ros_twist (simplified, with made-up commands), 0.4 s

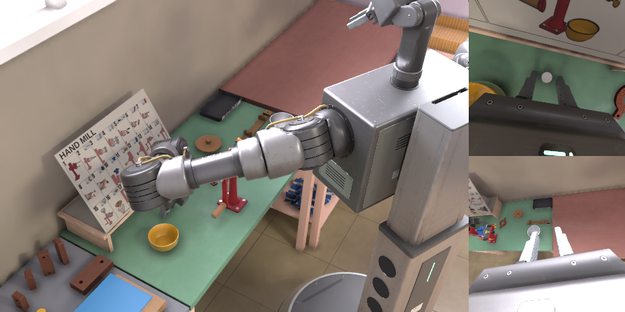R 511 -272 1112, 60 45 -66, 60 -80 0, 32. L 448 461 704, 30 16 -94, 45 -89 0, 38. Base. Camera -634 892 1908, 64 -40 -65, -53 -85 0

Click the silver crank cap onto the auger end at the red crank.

right_twist: {linear: {x: 0.000, y: 0.000, z: 0.000}, angular: {x: 0.00, y: 0.00, z: 0.00}}
right_gripper: {position: 0.032}
left_twist: {linear: {x: 0.001, y: 0.000, z: -0.001}, angular: {x: 0.00, y: 0.00, z: 0.00}}
left_gripper: {position: 0.009}
cmd_vel: {linear: {x: 0.000, y: 0.000}, angular: {z: 0.000}}
